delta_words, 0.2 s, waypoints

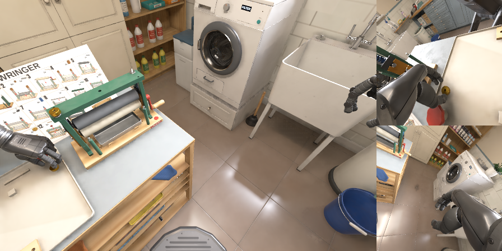R 397 280 265, 0 100 0, -34 0 94, 33, tips 15 23 125, 24 70 126, 6 71 126, -10 40 66, -21 39 60. L -500 552 281, 0 100 0, -100 0 0, 33, tips 15 -23 125, 24 -71 126, 6 -71 126, -10 -40 66, -22 -39 60. Base. Head 0 50. Camera 1443, 0 77 64, 100 0 0

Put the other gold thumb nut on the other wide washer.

R open 1t500500500r500500500l500500500 L left 1 down 13 away 2 tipaway 1 open 1t500500500i500499500m500500500l500500499 B500500500
